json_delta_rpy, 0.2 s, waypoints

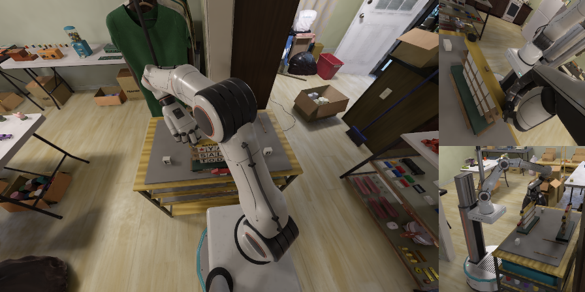R 478 237 251, 0 -1 -100, -82 -57 0, 20, tips 22 45 176, 33 86 178, 8 86 178, -14 61 80, -31 59 72. Base. Head -6 53. Camera 16 150 798, 60 -7 -80, -11 -99 0

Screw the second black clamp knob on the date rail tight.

{"arm": {"position": {"x": -1.7, "y": -0.5, "z": 0.3}, "rotation": {"roll": 0.4, "pitch": 0.6, "yaw": -25.1}, "grip": 0.04, "thumb": {"thumb_x": 0.9, "thumb_y": 15.0, "thumb_z": -3.9}, "index": {"index_x": -1.4, "index_y": -7.6, "index_z": -2.4}, "middle": {"middle_x": 0.0, "middle_y": -7.2, "middle_z": -2.3}, "ring": {"ring_x": -0.4, "ring_y": -0.2, "ring_z": 0.1}, "little": {"little_x": 0.7, "little_y": 0.1, "little_z": 0.5}}}
